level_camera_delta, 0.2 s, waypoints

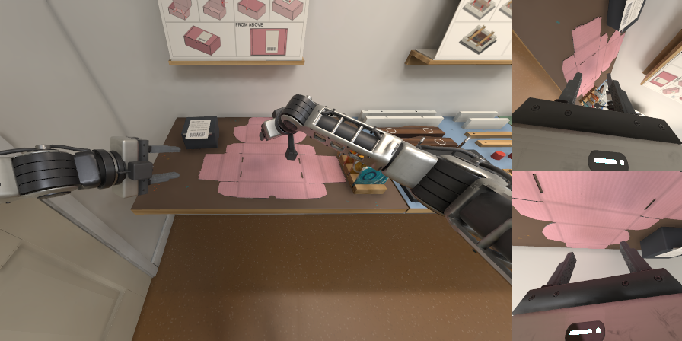R 63 372 516, -14 73 67, -93 13 -34, 81. L -198 324 329, 51 54 67, 13 -82 56, 53. Base. Head 0 47. Camera 481, 0 73 68, 100 0 0

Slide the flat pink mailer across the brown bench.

R495536480473531507499 L522534467470492490500 B500500500 E500500
